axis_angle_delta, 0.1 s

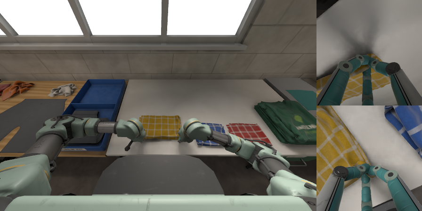R 402 -161 848, 28 0 -96, -90 -35 -26, 1, tips 0 -6 143, -2 4 145, -15 -1 145. L 402 117 850, 27 0 -96, 0 100 0, 0, tips 0 4 147, 8 0 147, -6 -10 147. Base. Head 0 49. Camera 103 0 1502, 66 0 -75, 0 -100 0

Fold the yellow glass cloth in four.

right position: -0.2 0.0 0.0; rotation: 0.03 1.00 0.03 0.2; gripper: 2.1; thumb: 0.0 1.6 -1.1; index: -2.2 -1.8 -2.3; middle: 3.0 -0.9 -2.0
left position: -0.1 0.0 0.0; rotation: -0.04 0.96 0.27 0.2; gripper: 3.2; thumb: 0.0 -2.3 -1.6; index: -3.2 1.4 -2.5; middle: 2.7 2.2 -2.5
base: 0.0 0.0 0.0
